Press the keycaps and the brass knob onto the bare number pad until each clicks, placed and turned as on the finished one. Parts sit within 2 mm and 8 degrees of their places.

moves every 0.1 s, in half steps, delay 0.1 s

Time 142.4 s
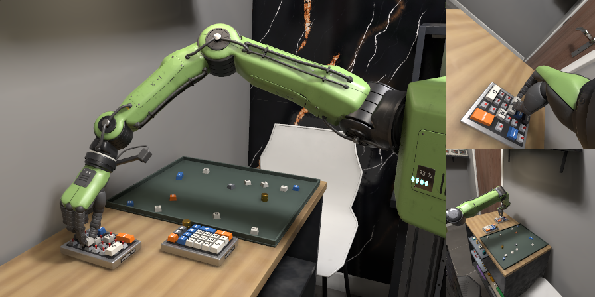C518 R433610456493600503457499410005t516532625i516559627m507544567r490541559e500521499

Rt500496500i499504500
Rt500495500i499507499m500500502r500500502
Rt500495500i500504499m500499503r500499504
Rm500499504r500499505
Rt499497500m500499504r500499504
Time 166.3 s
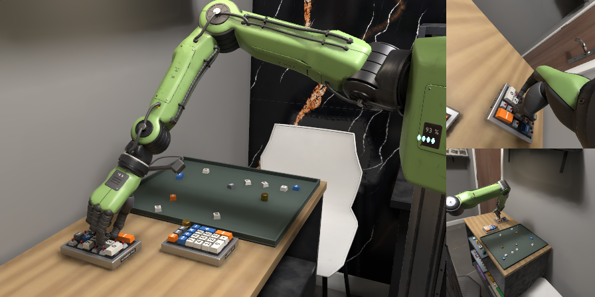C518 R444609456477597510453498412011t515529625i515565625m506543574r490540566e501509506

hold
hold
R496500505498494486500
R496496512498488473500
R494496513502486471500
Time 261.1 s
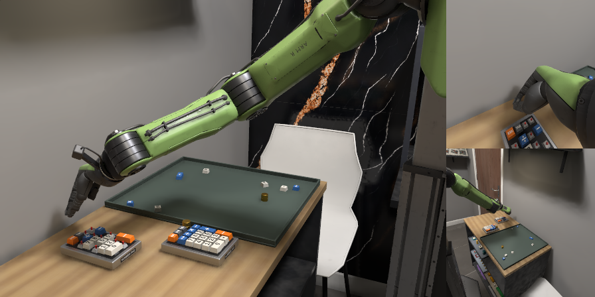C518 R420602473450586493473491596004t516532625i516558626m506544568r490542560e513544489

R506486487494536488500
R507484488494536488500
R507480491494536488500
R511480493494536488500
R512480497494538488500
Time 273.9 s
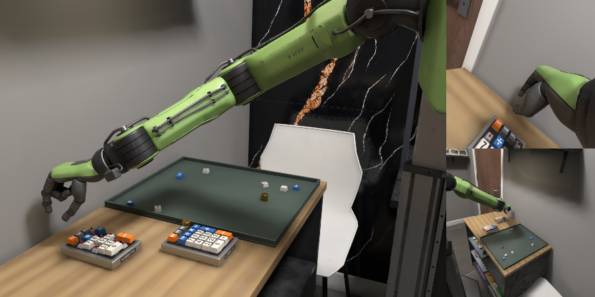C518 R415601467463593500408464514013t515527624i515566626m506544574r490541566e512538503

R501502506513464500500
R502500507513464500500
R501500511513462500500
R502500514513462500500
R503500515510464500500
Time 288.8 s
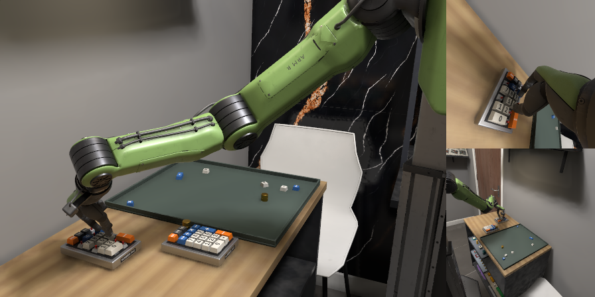C518 R439609462533589532422508562010t515529624i515565626m506544575r490541566e507553470

R502500497499506494500
hold
hold
hold
R500506500
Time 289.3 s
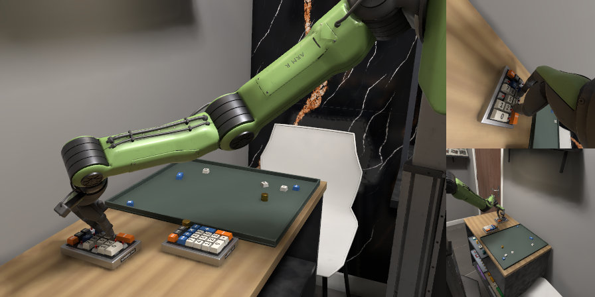C518 R440609461538588529425511565010t515529624i515565626m506544575r490541566e505552466

R500514500e500512500
R500516500e500518500
R501514498
Ri500501500
hold
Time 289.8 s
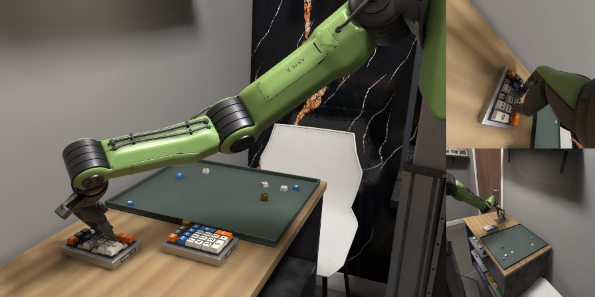C518 R439610462537588530425510565010t515529624i515564625m506544575r490541566e505554466

hold
R501510498
R501500498e501490496
R501484498e501474496
R501468498e501460496
R501462498e500460497
R501472498e500472497
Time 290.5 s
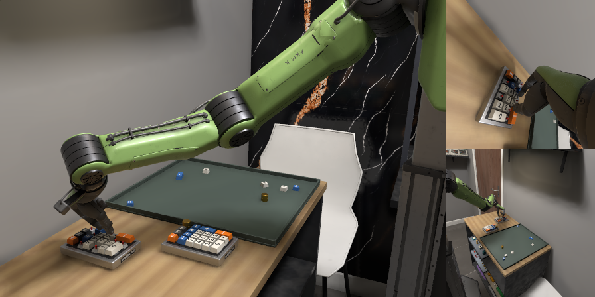C518 R440606461538588530425511565010t515529625i515565625m506544575r490541566e505550466

hold
hold
hold
hold
R499494512503494505500t500498500i500501500
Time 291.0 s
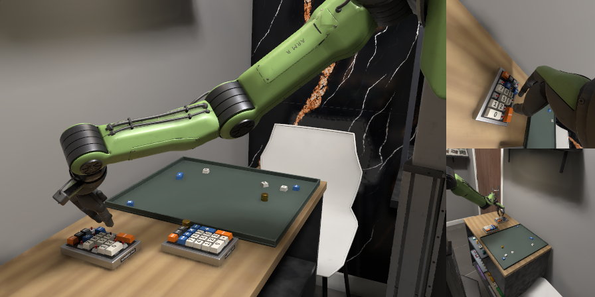C518 R440603461538588529425511565010t515529625i515565625m506544575r490541566e505546466

R497494526506488512500
R498494544511482519500
R500496556513478523500
R502498568514474524500
R505502575514474524500
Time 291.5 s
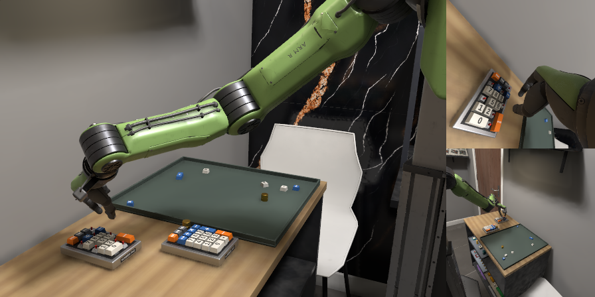C518 R438602470523589539417497555013t515527625i515565625m506544575r490541566e510547478

R506508576510472523500
R507514572507470521500
R509522563499468517500
R511526557494466513500
R513522561490466510500
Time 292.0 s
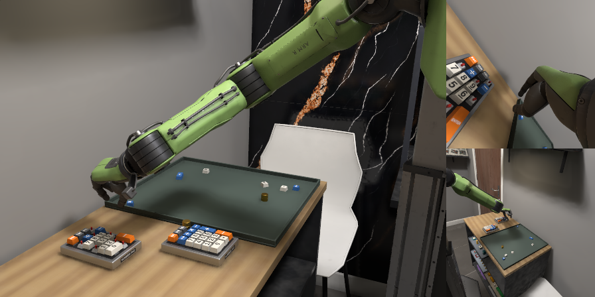C518 R439604489493587548408476531013t515527625i515565625m506544575r490541566e517538504

R510514571488468503500
R502508575487470497500
R493500576487474490500
R491500564488478483500
R495506549486482476500
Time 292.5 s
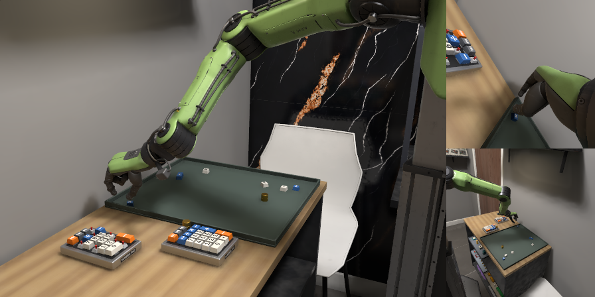C518 R439607507480592534403476506013t515527625i515565625m506544575r490541566e512511516

R506512535481488472500
R514514524479490471500
R516512515482492478500
R514510508486496486500
R510508503491496495500
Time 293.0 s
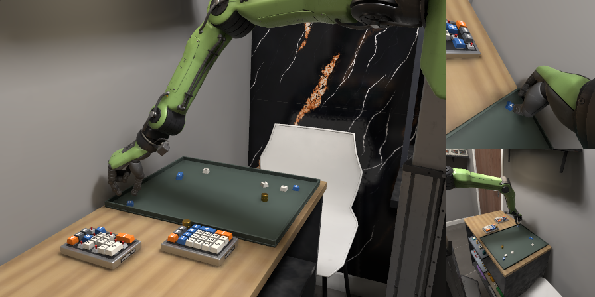C518 R441610515498598518400499496013t515527625i515565625m506544575r490541566e506502512

R504510501496496502500
R503508500498498503500
hold
hold
hold
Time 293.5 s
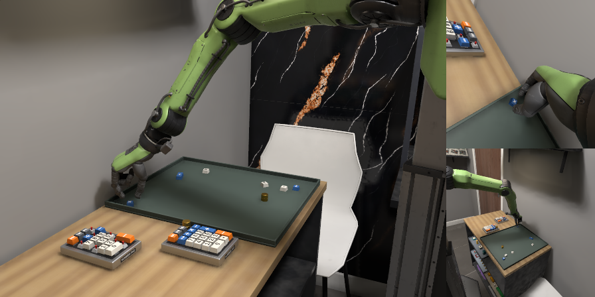C518 R442612516499599513400500493013t515527625i515565625m506544575r490541566e509505515

hold
hold
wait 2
R500504500
R500514500e502516501
R500524500e502524501
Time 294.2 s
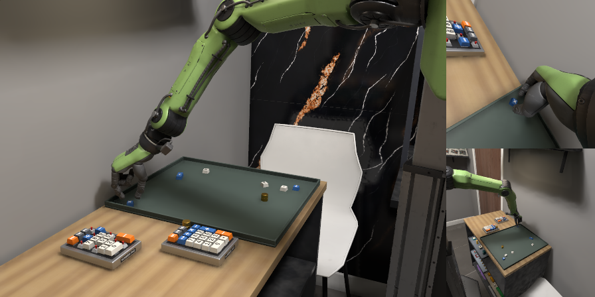C518 R442613516499599513400499493013t515527625i515565625m506544575r490541566e510506515

R500522500e500524500
R500512500e500512500
hold
Rt500501500
R500500500
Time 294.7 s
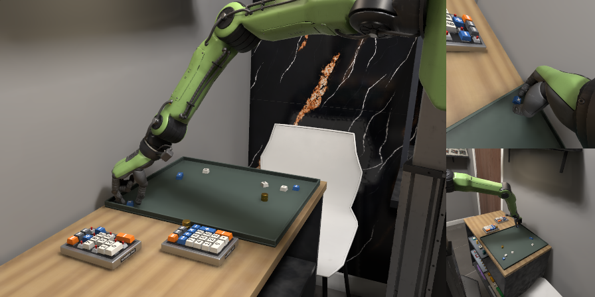C518 R442617516499599513400499493013t515527625i515565625m506544575r490541566e510510515

hold
Rt500505500i500497500
Rt500506500i500496500
Rt500506500i500496500
Rt500506499i500496500
Rt500506499i500496500
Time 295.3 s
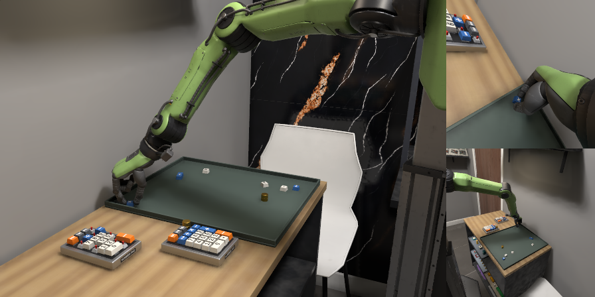C518 R442617516499599513400499493006t515533625i516562625m506544575r490541566e510510515

Rt500501500i500499500
Rt500504499i500496499m500500498r500500499
Rt501506498i501495498m500500497r500500497
Rt501508498i501494498
Rm500500497r500500497
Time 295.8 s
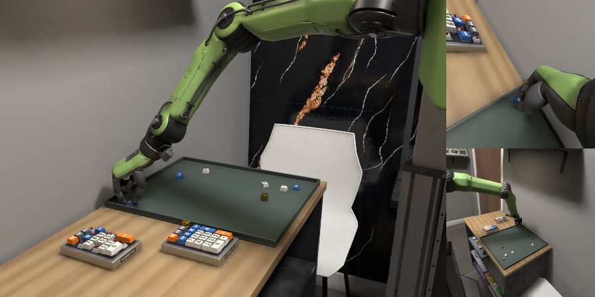C518 R442617516499599513400499493003t515534624i516560625m506544573r490541564e510510515

Rm500500497r500500497
Rm500500497
Rm500500497r500501498
hold
Rm500500497r500501499
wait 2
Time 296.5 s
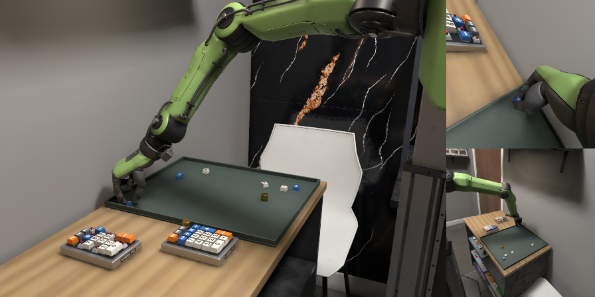C518 R442617516498599513400499493003t515534624i516560625m506544567r490542560e510510515

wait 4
R500496500
R500484500e500486500
R500468500e500470500
R501454498e495452496
R503442500e487442490
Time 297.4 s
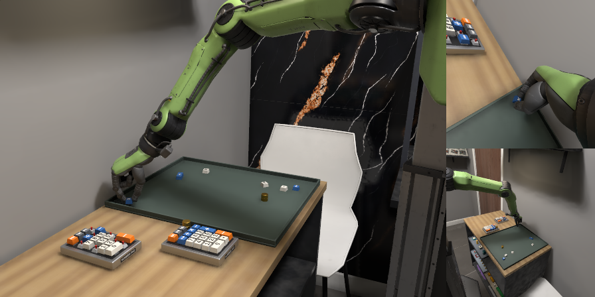C518 R442614516499599513400499493003t515535624i516560625m506544566r490542559e510507515

R503442500e487442490
R503448500e495450496
R504450501e498454499
R504450501e500456500
R503454500e503458502
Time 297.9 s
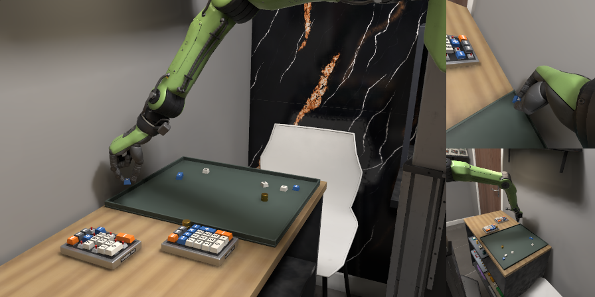C518 R442600516500599513400501494003t515535624i516560625m506544566r490542559e508492514

R504464498e514472511
R503480500e511486509
Re505496504
hold
hold
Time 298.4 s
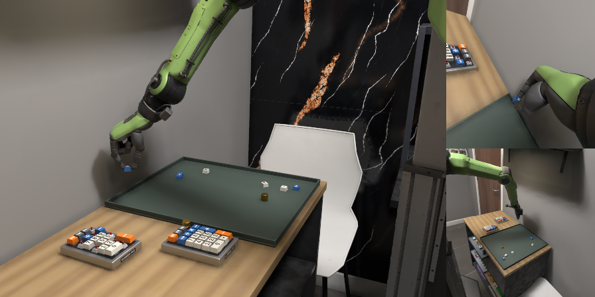C518 R442593516498599513400499493003t515535624i516560625m506544566r490542559e510486515

hold
R500506490495504506500
R496514479493508512500
R491528463488514519500
R484540449487518520500
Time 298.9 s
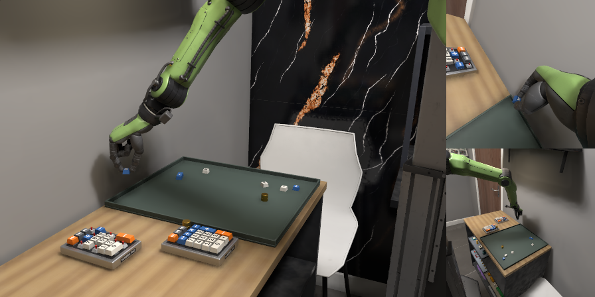C518 R441594513495599510400495496003t515535624i516560625m506544566r490542559e512490517

R478548437488522519500
R472548432490522515500
R474538439493518509500
R477526454493514505500
R486512476
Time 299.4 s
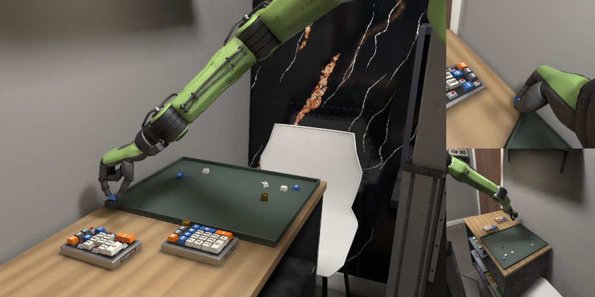C518 R436605498482598503403482515003t515535624i516560625m506544566r490542559e522515512

hold
hold
hold
hold
hold
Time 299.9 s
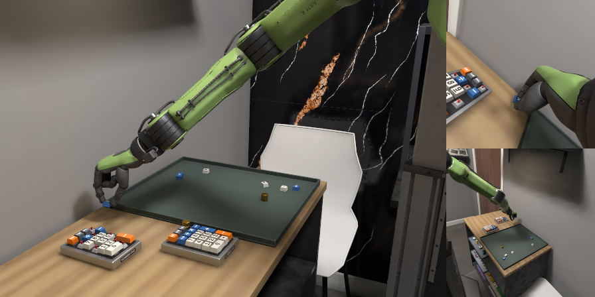C518 R434607495481598502404481519003t515535624i516560625m506544566r490542559e522519508

R500494500
R500480500e500482500
R500464500e500466497
R500452500e501454498
R501452498e500454500
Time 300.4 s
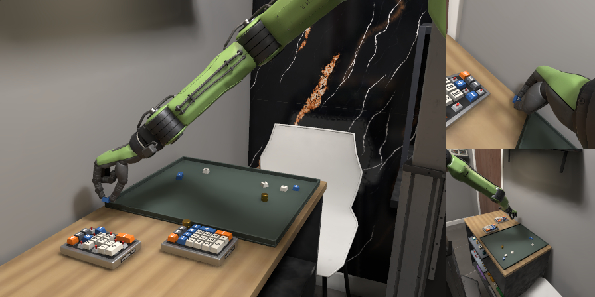C518 R434603495481598502404481519003t515535624i516560625m506544566r490542559e522515509

R500456500e500458497
R500470500e501472496
Re501488498
hold
hold
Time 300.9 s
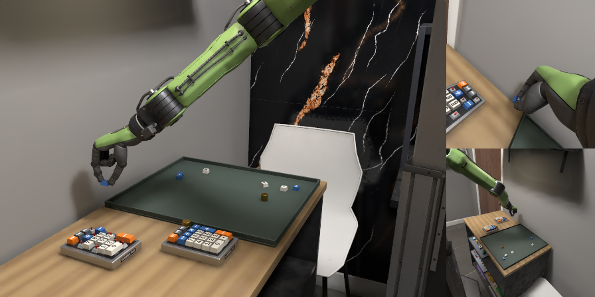C518 R434594495481598502404481519003t515535624i516560625m506544566r490542559e522506508

hold
hold
R496510479503508500500
R492520455504514498500
R488530427505522494500
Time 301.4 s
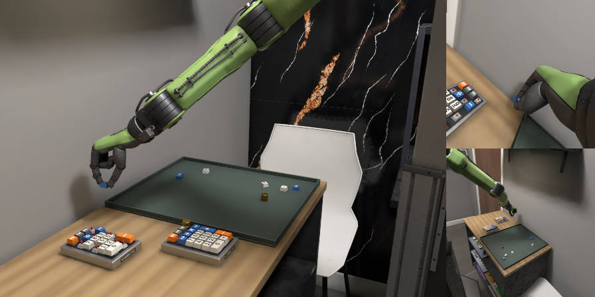C518 R434596492481598503404481522003t515535624i516560625m506544566r490542559e522508507

R485532412507526488500
R486532405505528481500
R491526411503526477500
R502524433502520478500
R511524457500512484500
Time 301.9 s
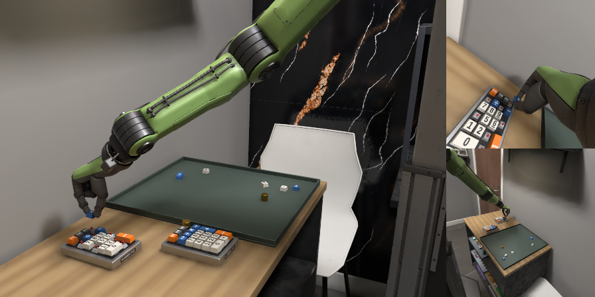C518 R431604470498600509410494543003t515535624i516560625m506544566r490542559e517521480

R509522482499506492500
R504514495498502496500
R500508500
hold
hold
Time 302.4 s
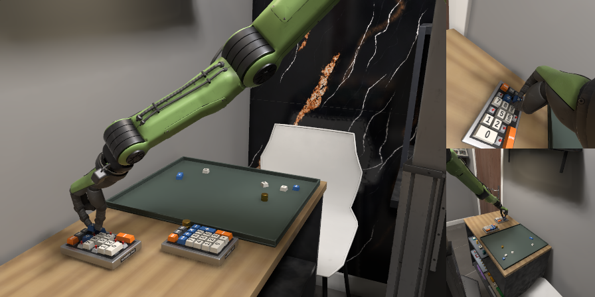C518 R433608467504600508411500546003t515535624i516560625m506544566r490542559e514521470

R500498500
hold
R500502500502498497500
R500504500504496495500
R501506498
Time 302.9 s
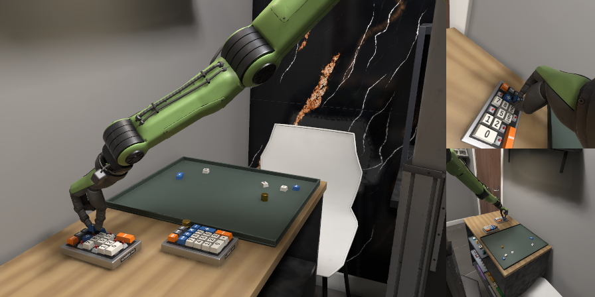C518 R433608467506599509411501545003t515535624i516560625m506544566r490542559e514521469

R500506500501498498500
R502504501
R500500500500500500500
hold
hold
Rt501504499i501495499
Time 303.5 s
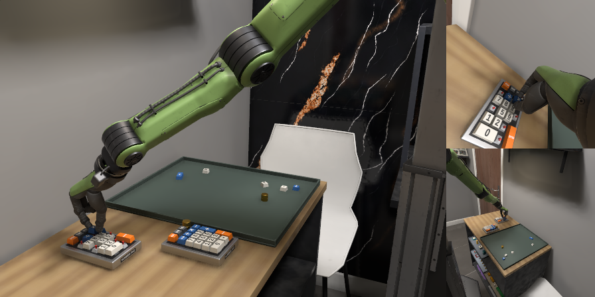C518 R433609467507599510410502544003t515535624i516560625m506544566r490542559e513521467

Rt500501500i500498500
R500500500t500499500i500501500
Rt500498500i500502500
Rt500497500i500504500
Rt500497500
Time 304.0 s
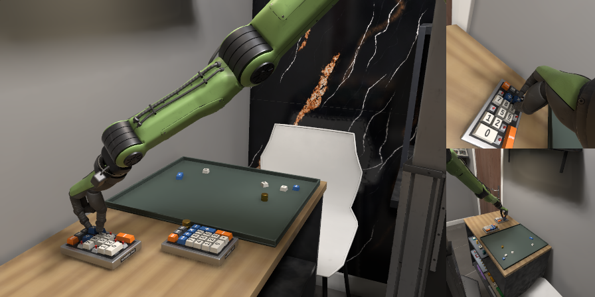C518 R433609467507599510410502544006t515533625i516562626m506544566r490542559e513521467

Rt500497500i499502500m500500502r500500501
Rr500499504
Rm500500502r500499505
Rm500500502r500499505
Rm500500502
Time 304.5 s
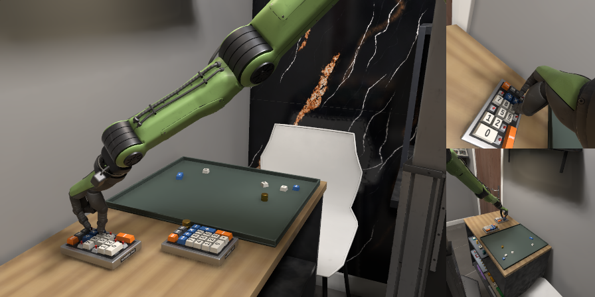C518 R433609467507599510410502544010t515530625i515565626m506544568r490541564e513521467

Rm500500502
Rm500500502
R500496500m500500502
R500494500m500500502
Rm500500502
R501498498m500500502
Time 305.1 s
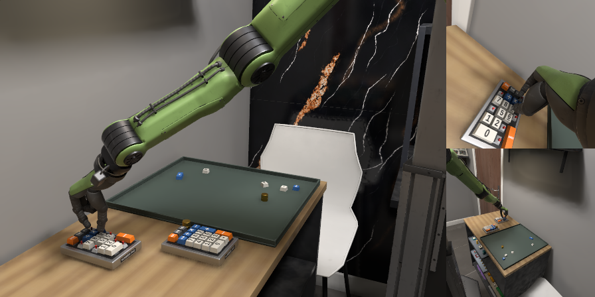C518 R433609467507599510410501544010t515529625i515565626m506544571r490541566e513521467

R501500498500500500500m500500502
Rm500500502
R503500500501502498500
R505498497503506492500
R509498492506510487500
R511498486506508482500
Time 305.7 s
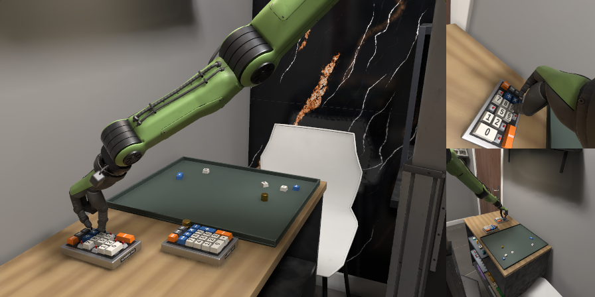C518 R434609467509599511411503546010t515529625i515565626m506544574r490541566e512521466

R513500487506502482500
R508500493504500488500
hold
R502498501
hold
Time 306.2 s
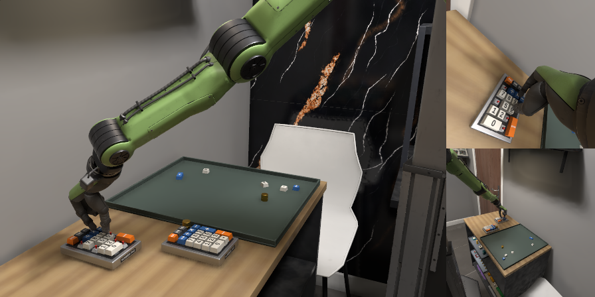C518 R436608465521597514414511549010t515529625i515565626m506544574r490541566e508517459

hold
hold
R500506500e502510501
R500516500e502518501
R500518500e500518500
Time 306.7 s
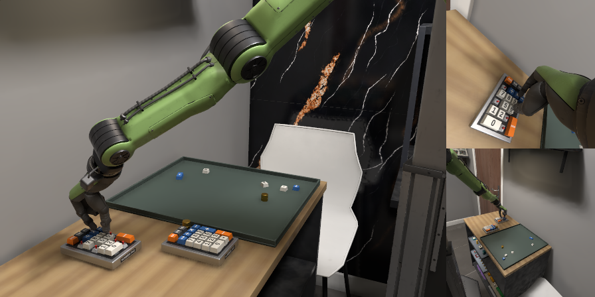C518 R436609465521597514414511549010t515529625i515565626m506544574r490541566e509518459

hold
hold
Ri500503501
hold
R505512497
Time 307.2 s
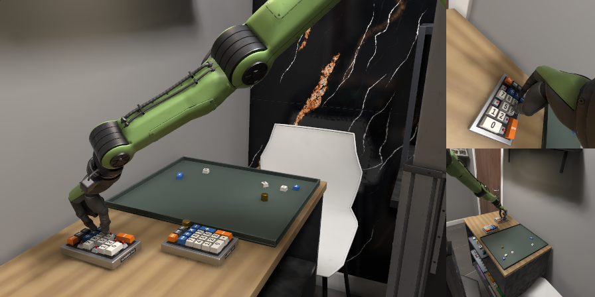C518 R436609465520597515414510550009t515529625i515562625m506544574r490541566e509520460

R505510497t500498500i500506501
R505504497501500498500i500507501
R502496497504500498500
R501486498i499506501
R499480502504498501500i499503500
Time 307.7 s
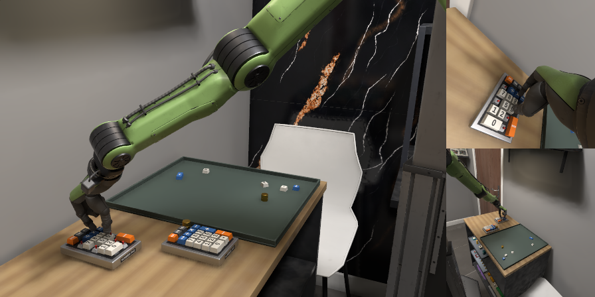C518 R436609465520596517414510550014t515528625i515568626m506544574r490541566e510522462

R501478508506490505500i500498500
R501478518507482511500
R505480529509474512500i500497500
R510484536509468512500
R518492545507464513500
